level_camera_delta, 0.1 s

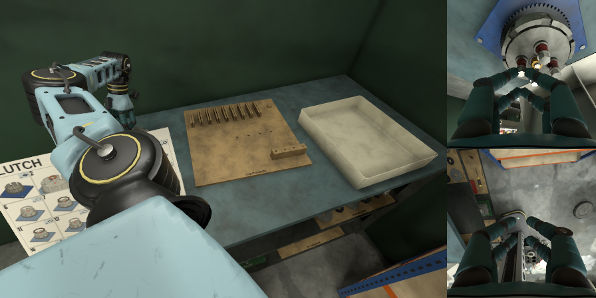R 461 365 -101, 0 100 0, 25 0 -97, 15, tips 19 -16 131, 19 15 131, -19 16 131, -19 -16 131. L -363 515 539, -15 92 -36, 92 0 -39, 7, tips 18 11 130, 19 -11 131, -19 -6 128, -19 5 128. Base. Head 58 49. Camera 638, 0 75 66, 100 0 0

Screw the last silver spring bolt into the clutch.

R500500499500500500500t500500500i500500500r500500500 L492499507500583500493t500483491i500527485m500518490r500482489 B500500500 E499500
